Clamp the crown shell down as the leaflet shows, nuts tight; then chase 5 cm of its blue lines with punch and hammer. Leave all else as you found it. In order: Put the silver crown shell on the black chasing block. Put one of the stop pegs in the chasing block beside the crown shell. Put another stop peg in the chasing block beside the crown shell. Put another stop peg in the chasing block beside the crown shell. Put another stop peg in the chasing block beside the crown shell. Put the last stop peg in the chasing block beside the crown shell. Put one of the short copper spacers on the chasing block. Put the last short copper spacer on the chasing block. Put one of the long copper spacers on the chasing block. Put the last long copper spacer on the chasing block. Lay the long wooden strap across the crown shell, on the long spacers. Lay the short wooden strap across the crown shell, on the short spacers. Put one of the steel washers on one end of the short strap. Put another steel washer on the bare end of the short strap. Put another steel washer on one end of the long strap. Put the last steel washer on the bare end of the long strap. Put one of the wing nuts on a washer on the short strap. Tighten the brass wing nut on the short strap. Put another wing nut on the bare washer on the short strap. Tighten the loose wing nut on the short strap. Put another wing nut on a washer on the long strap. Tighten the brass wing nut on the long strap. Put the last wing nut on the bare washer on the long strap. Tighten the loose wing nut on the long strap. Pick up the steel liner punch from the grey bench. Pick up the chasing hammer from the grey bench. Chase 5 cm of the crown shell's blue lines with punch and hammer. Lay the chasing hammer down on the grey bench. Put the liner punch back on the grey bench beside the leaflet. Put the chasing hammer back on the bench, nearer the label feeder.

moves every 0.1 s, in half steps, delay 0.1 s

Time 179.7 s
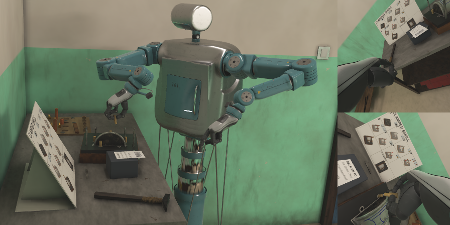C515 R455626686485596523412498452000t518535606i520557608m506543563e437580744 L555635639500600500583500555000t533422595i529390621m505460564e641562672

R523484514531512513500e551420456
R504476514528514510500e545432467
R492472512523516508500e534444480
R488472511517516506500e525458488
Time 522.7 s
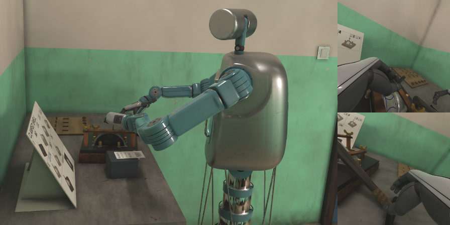C515 R459657767488591460401487501041t515519624i521575626m505575625e562608791 L452631700489542590598517504002t516461624i522444626m504444626e502607590

R496500492488502485500
hold
R500500500499500497500
hold
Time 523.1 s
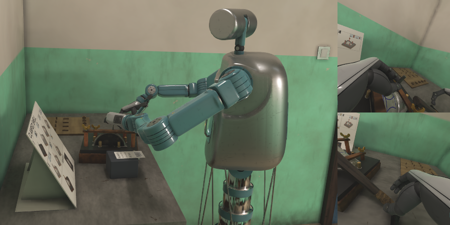C515 R459656766496588454400497503041t515519624i521575626m505575625e557608789 L452631700489542590598517504002t516461624i522444626m504444626e502607590

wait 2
R500510494
R500518489
R500522487
R501520490
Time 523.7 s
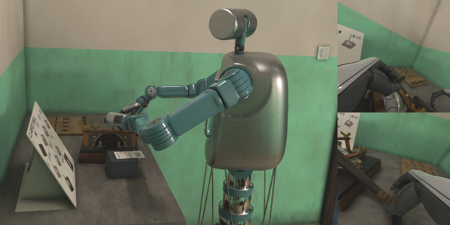C515 R459658765496589454400497503041t515519624i521575626m505575625e557608788 L452631700489542590598517504002t516461624i522444626m504444626e502607590

R501516490
R500512494
R499506496
hold
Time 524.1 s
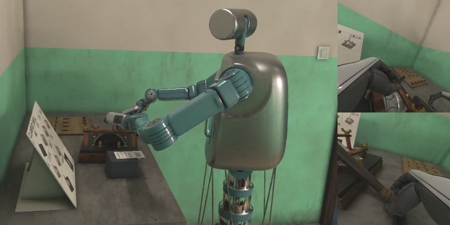C515 R459661763496589454400497503041t515519624i521575626m505575625e557610787 L452631700489542590598517504002t516461624i522444626m504444626e502607590

hold
hold
Rt500506500i500494500m500495500
hold
Ri500493500m500495500
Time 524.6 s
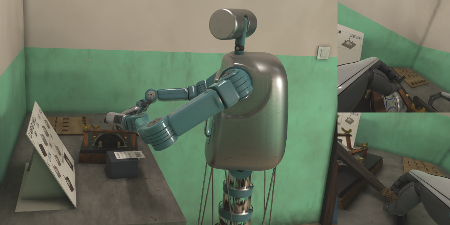C515 R459662763496589454400497503038t515520624i521573626m505574625e556610787 L452631700489542590598517504002t516461624i522444626m504444626e502607590

Rt500504500i500493500m500495500
Rt500503500i500493500m500495500
Rt500504500i500493499m500495500
Rt500504500i500493499m500495500
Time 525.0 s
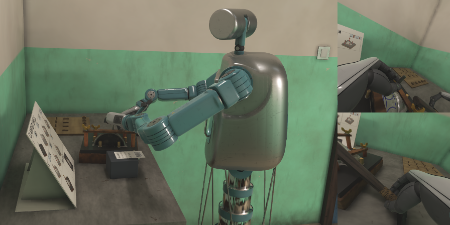C515 R459662763496589454400497503023t515526624i521563626m505566625e556610787 L452631700489542590598517504002t516461624i522444626m504444626e502607590

Rt500504500i500494500m500495500
Rt500504500i501500500m500495500
Rt500499500i500501500m500495500
Rt500499500m500495500
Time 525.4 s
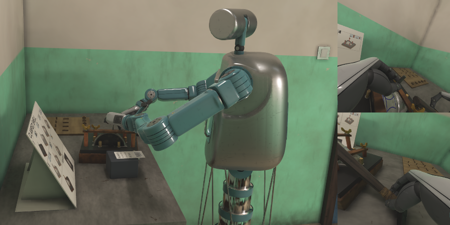C515 R459662763496589454400497503015t515530625i521560626m505560626e556610787 L452631700489542590598517504002t516461624i522444626m504444626e502607590

Rt500506499i499494499m500498499
Rt502519495i499487496m500495497
Rt503529489i499481492m500491495
Rt504531486i499479490m500489494
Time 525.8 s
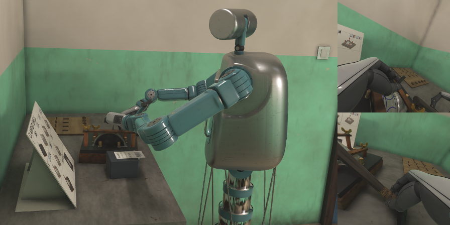C515 R459662763496589454400497503011t515532624i520558625m504558625e556610787 L452631700489542590598517504002t516461624i522444626m504444626e502607590

Rt504531486i499478490
Rm500489495
hold
R500500500t503531487m501489495
hold
hold
Rt504531487i498484494
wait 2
Ri497483493
Rt503530487
Rt502530487
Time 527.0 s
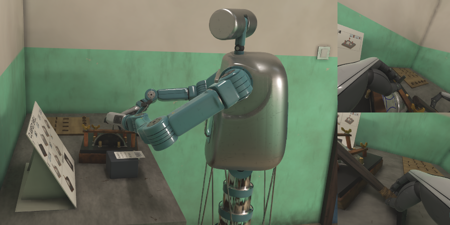C515 R459662763496589454400497503011t516533624i522559626m505558625e557610787 L452631700489542590598517504002t516461624i522444626m504444626e502607590

hold
R500500500500502500500
hold
R499500502500500500500
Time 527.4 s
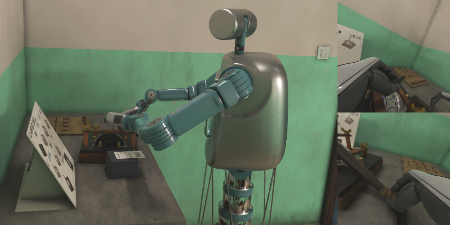C515 R459662762495589454400496503011t516533624i520559626m504558625e557610787 L452631700489542590598517504002t516461624i522444626m504444626e502607590

hold
hold
hold
R500492500
R502482501
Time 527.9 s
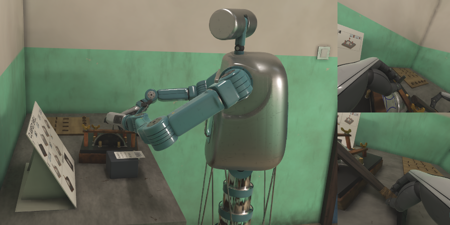C515 R459662763495588454400496503011t516533624i520559626m504558625e557610787 L452631700489542590598517504002t516461624i522444626m504444626e502607590

R500468500
R500458500
R498452499
R500448500
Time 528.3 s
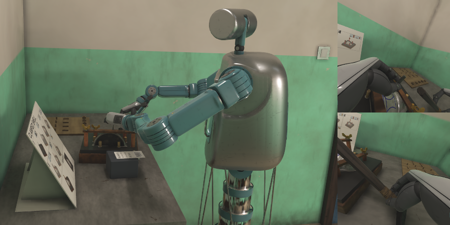C515 R459655763495589454400496503011t515533624i520559626m504559626e557608789 L452631700489542590598517504002t516461624i522444626m504444626e502607590

R500454500
R500466500
R500482500
R499492502
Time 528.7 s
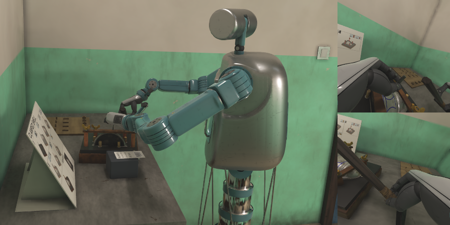C515 R459648763495588454400496503011t515533624i520559626m504559626e558605791 L452631700489542590598517504002t516461624i522444626m504444626e502607590

hold
hold
hold
R501478498504496501500
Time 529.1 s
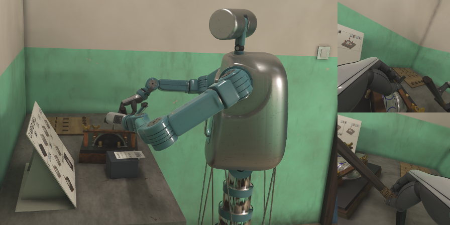C515 R459647763495588454400496503011t515533624i520559626m504559626e558605791 L452631700489542590598517504002t516461624i522444626m504444626e502607590

R499456497509490505500
R496442492516484510500
R496444486521480512500
R495454477523478512500
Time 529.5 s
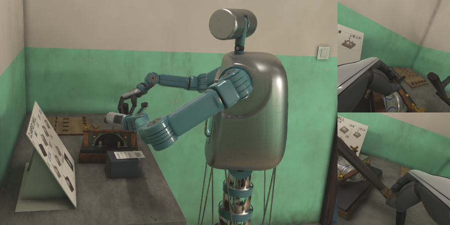C515 R459638762494592460401491494011t515533624i520559626m504559626e557602792 L452631700489542590598517504002t516461624i522444626m504444626e502607590

R492468474525476513500e483482500
R491474471525474513500
R491474471525474513500
R493476470523476512500
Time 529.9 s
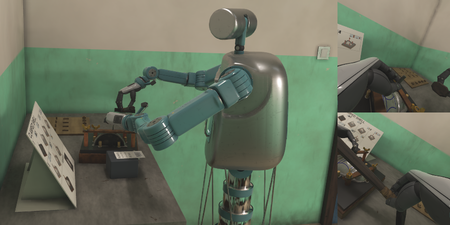C515 R457632757491597476404485474011t515533624i520559626m504559625e554598793 L452631700489542590598517504002t516461624i522444626m504444626e502607590

R493474472525476513500
R493476472525474513500
R491476471525474513500
R493476472525476513500
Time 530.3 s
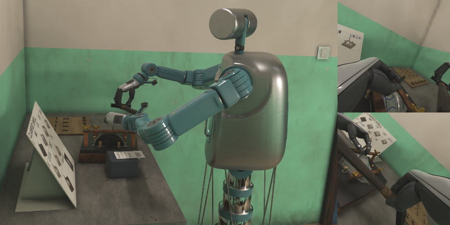C515 R455627752485598492413483455011t515533624i520559626m504559626e550597791 L452631700489542590598517504002t516461624i522444626m504444626e502607590

R495476473525476513500
R496476475525476513500
R496476475525476513500
R495476477525478513500
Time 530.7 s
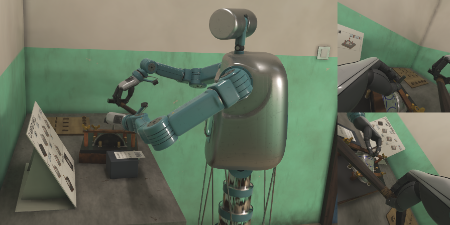C515 R453622747475597507424485437011t515533624i520559626m504559625e546595790 L452631700489542590598517504002t516461624i522444626m504444626e502607590

R496476475527478514500
R497476478527476514500
R499478478527476514500
R498478480525478513500
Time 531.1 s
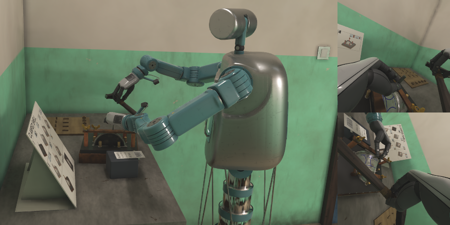C515 R452617742463591520437492422011t515533624i520559626m504559625e543593789 L452631700489542590598517504002t516461624i522444626m504444626e502607590

R499478478525478513500
R500478481527478514500
R502480482527476514500
R501478484527478514500
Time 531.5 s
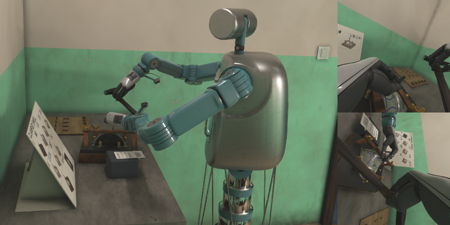C515 R452613739451582530451502413011t516533624i520559626m504559625e540591788 L452631700489542590598517504002t516461624i522444626m504444626e502607590

R501478484527478514500
R501480484527478514500
R501478484527478514500
R503480484528480512500
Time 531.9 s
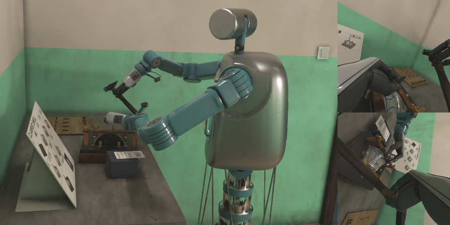C515 R451608735437569535466516408011t516533624i520559626m504559625e538589787 L452631700489542590598517504002t516461624i522444626m504444626e502607590

R505480487530480512500
R505482487529478514500
R505480487527478514500
R507480487528480512500
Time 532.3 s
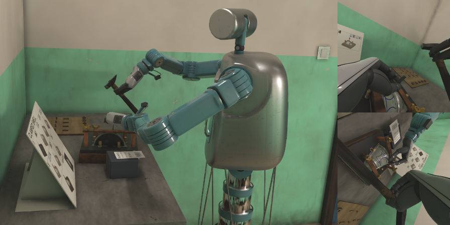C515 R452604733425555538478533408011t516533624i520559626m504559625e537586787 L452631700489542590598517504002t516461624i522444626m504444626e502607590

R507480487528480512500
R507480487529480514500
R507482487530480512500
R507482487530480512500
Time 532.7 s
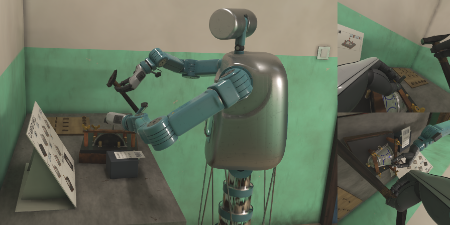C515 R452599730415539536487550414011t516533624i520559626m504559626e536584787 L452631700489542590598517504002t516461624i522444626m504444626e502607590

R508484488528480512500
R510482491528482512500
R510482491530482512500
R510482489530480512500
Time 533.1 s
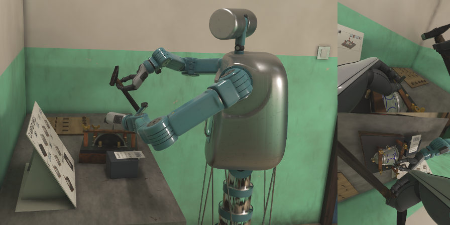C515 R454595727408524530493566425011t515533624i520559626m504559626e536581787 L452631700489542590598517504002t516461624i522444626m504444626e502607590

R510482491530480512500
R510482491530482512500
R510482491530482512500
R510482491530482512500
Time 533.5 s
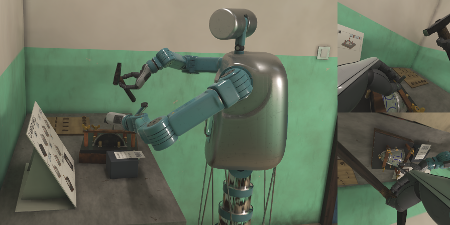C515 R456591725403510520496581441011t515533624i520559626m504559626e536578788 L452631700489542590598517504002t516461624i522444626m504444626e502607590

R509484493530482512500
R509482493528482512500
R509484493526484511500
R506486494520486509500
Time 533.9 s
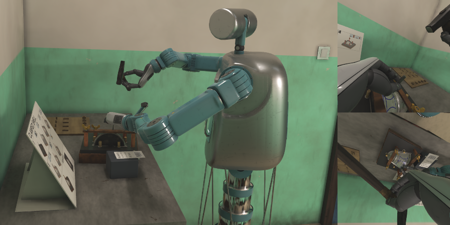C515 R458587723400498507495591459011t515533624i520559626m504559626e536576789 L452631700489542590598517504002t516461624i522444626m504444626e502607590

R506490496513490507500
R503494499507496505500
R500498500
hold
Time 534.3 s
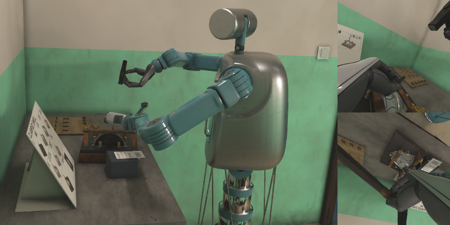C515 R458585722400493501493594467011t515533624i520559626m504559626e537574789 L452631700489542590598517504002t516461624i522444626m504444626e502607590

hold
hold
R498514499499500497500
R497532497498502495500
R495552496498504493500e494518494
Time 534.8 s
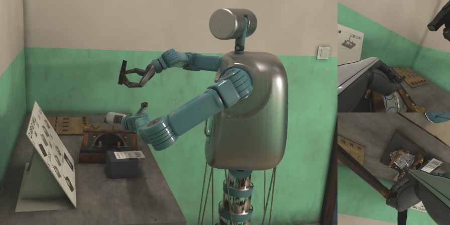C515 R458587722400493501493594467011t515533624i520559626m504559626e537575789 L452631700489542590598517504002t516461624i522444626m504444626e502607590

R493566495498504493500e496524494
R493574495496504492500
R492570497496504492500
R494556498496502492500
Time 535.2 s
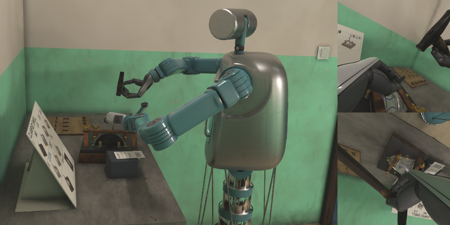C515 R457600721400499504497594466011t515533624i520559626m504559626e536580787 L452631700489542590598517504002t516461624i522444626m504444626e502607590

R496538499
R499518497499500497500
hold
hold
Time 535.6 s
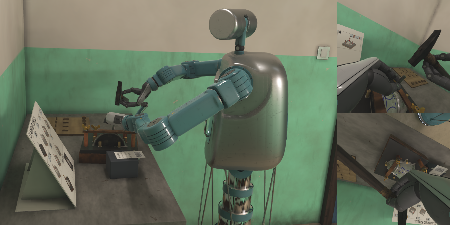C515 R456609721400502505500593464011t515533624i520559626m504559626e536584786 L452631700489542590598517504002t516461624i522444626m504444626e502607590

hold
L501496503
L501492503
L501494503504502499500
L500500500510502497500
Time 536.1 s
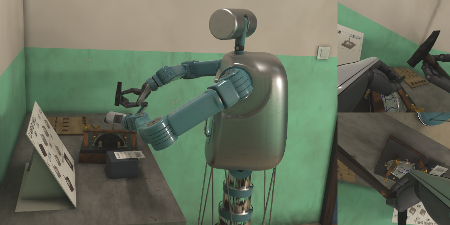C515 R456609721400503506501593464011t515533624i520559626m504559626e535584786 L452630701489542590598517504002t516461624i522444626m504444626e502606590

L499506497e515524499
L499508497e515522501
hold
hold
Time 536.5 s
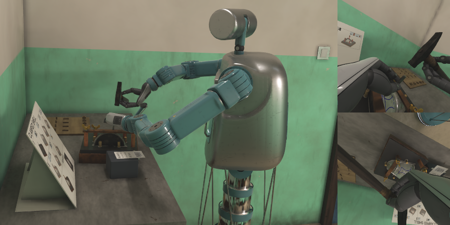C515 R456609721400503505501593464011t515533624i520559626m504559626e535584786 L452631701491538592599516504002t516461624i522444626m504444626e504610590

hold
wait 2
L499502497
hold
hold
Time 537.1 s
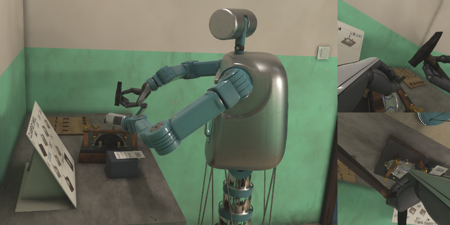C515 R456609721400503506501593464011t515533624i520559626m504559626e536584786 L452631701491538592599516504002t516461624i522444626m504444626e504610590

L501504498
hold
L500500500
hold
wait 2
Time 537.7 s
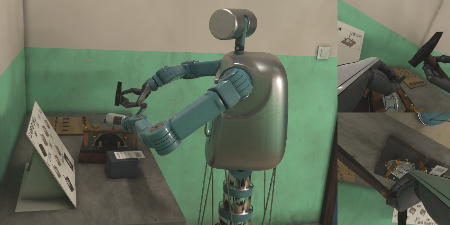C515 R456609721400503506501593464011t515533624i520559626m504559626e535584786 L452631700491538592599516504002t516461624i522444626m504444626e504610590

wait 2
R504482501499500502500
R508464503
R509452505499502504500
R509450503
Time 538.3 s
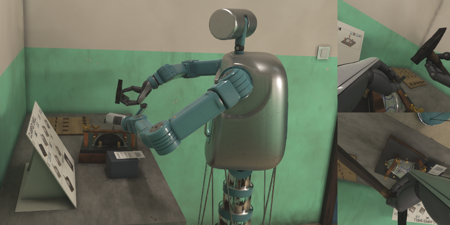C515 R456607721400502506500593464011t515533624i520559626m504559626e536583787 L452631701491538592599516504002t516461624i522444626m504444626e504610590

R507452505499500504500
R506458502499500504500
R504476501
R498514499
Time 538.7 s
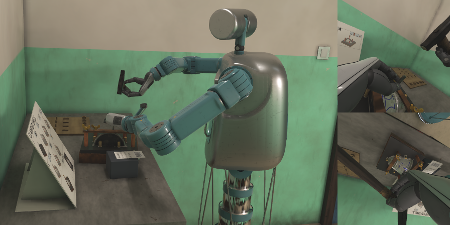C515 R458596722400500506497593463011t515533624i520559626m504559626e536578788 L452631700491538592599516504002t516461624i522444626m504444626e504610590

R482636492
R475720487
R499556496
R525334509
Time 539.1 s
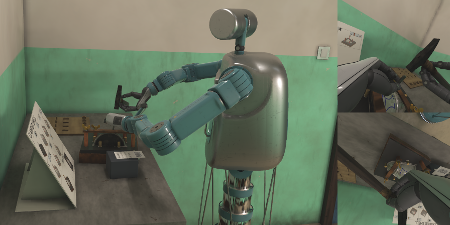C515 R455619721400499507497593463011t515533624i520559626m504559625e537591785 L452631700490538592599516504002t516461624i522444626m504444626e504610590

R523312508t498526489i500484495 L503494499
R512424502t499526489m500487494 L500492500
R493488502501500498500 L490494503502498494500
R485494499499500496500 L485498501504496489500
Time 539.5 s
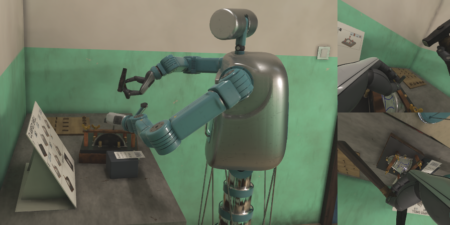C515 R459595722400499506497593463010t517535623i520562627m504560626e536578788 L452631700490538592599516504002t516461624i522444626m504444626e504610590

R486492497499498496500t500525489m501486493 L490500499503498491500
R486494497502498494500 L497504497
R485496499502498494500
R488496498499498496500
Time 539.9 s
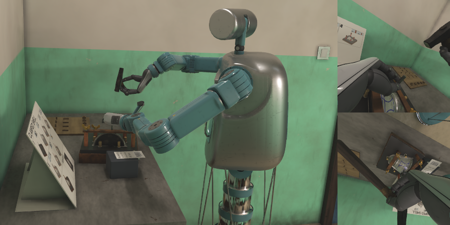C515 R456594721400502505500593464011t515536623i520562627m504561626e534577787 L450630700491537593599510505002t516461624i522444626m504444626e503609590

R492496499499500497500
hold
R500498500
hold
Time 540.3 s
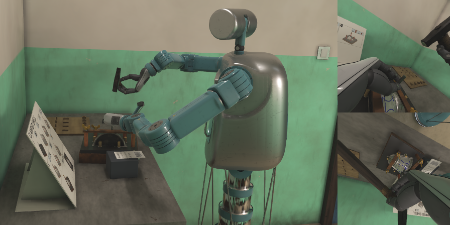C515 R454594721400505505503593464011t515536623i521562627m504561626e533576786 L450631700491537593599510505002t516461624i522444626m504444626e503609590

hold
R501500503505496493500
R501502503509492486500
R499502502506494489500
R498524499
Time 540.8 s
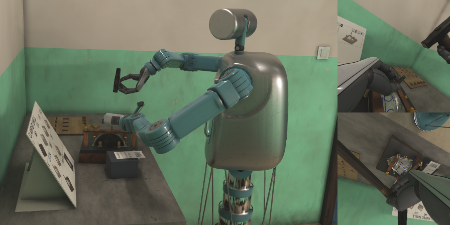C515 R454594722400509503507594466011t515536623i521562627m504561626e533574786 L450631700491537593599510505002t516461624i522444626m504444626e503609590

R492640493
R489722488e508608482
R501554496
R513332507
